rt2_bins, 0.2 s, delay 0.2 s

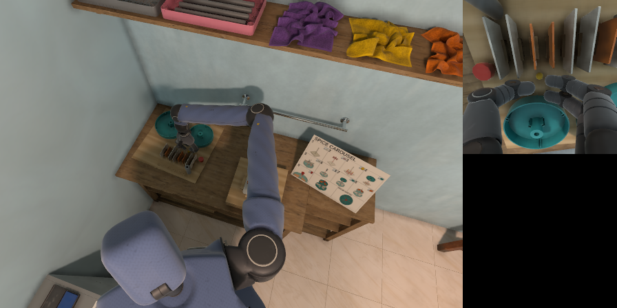R 829 -74 49, 2 2 -100, 72 69 2, 15, tips 0 -20 158, 15 18 161, -15 18 160. Base. Camera 25 -134 1371, 46 -13 -88, -27 -96 0

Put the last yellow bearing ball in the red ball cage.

0 128 128 125 128 128 128 229 128 128 128 128 128 128 128 128 128 128 128 128
